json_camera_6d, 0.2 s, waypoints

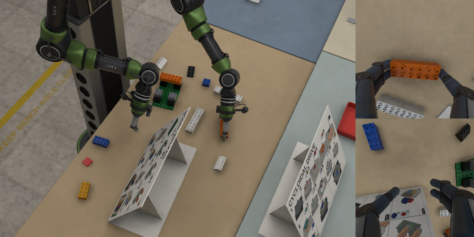R -146 8 1737, -6 50 86, 43 -77 48, 63, tips 0 -40 145, 12 40 146, -12 40 146. L 193 32 1842, -2 58 82, -6 82 -58, 92, tips 0 55 146, 12 -54 147, -12 -53 146. Base. Camera 1536, 2 -58 -82
{"right": {"position": [-0.146, 0.008, 1.737], "rotation": [-0.902, -0.397, 0.168, 0.427, -0.768, 0.477], "gripper": 0.063, "thumb": [0.000, -0.040, 0.145], "index": [0.012, 0.040, 0.146], "middle": [-0.012, 0.040, 0.146]}, "left": {"position": [0.193, 0.032, 1.842], "rotation": [0.998, 0.056, -0.021, -0.058, 0.816, -0.575], "gripper": 0.092, "thumb": [0.000, 0.055, 0.146], "index": [0.012, -0.054, 0.147], "middle": [-0.012, -0.053, 0.146]}, "base": [0.000, 0.000, 0.000]}

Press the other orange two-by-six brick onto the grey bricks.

{"right": {"position": [-0.171, 0.043, 1.711], "rotation": [-0.746, -0.568, 0.347, 0.665, -0.613, 0.426], "gripper": 0.063, "thumb": [0.000, -0.040, 0.145], "index": [0.012, 0.040, 0.146], "middle": [-0.012, 0.040, 0.146]}, "left": {"position": [0.194, 0.029, 1.837], "rotation": [0.998, 0.056, -0.021, -0.058, 0.816, -0.576], "gripper": 0.077, "thumb": [0.000, 0.048, 0.146], "index": [0.012, -0.050, 0.147], "middle": [-0.012, -0.048, 0.147]}, "base": [0.000, 0.000, 0.000]}
